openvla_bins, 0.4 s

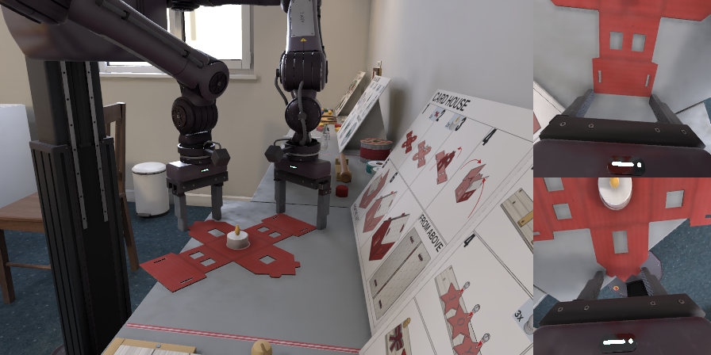R -132 83 757, 0 95 30, -73 20 -66, 69. L 69 77 781, -1 96 29, -69 -22 69, 101. Base. Camera 310, 1 -96 -29

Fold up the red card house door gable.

128 128 128 128 128 128 151 128 128 128 128 128 128 230 128 128 128
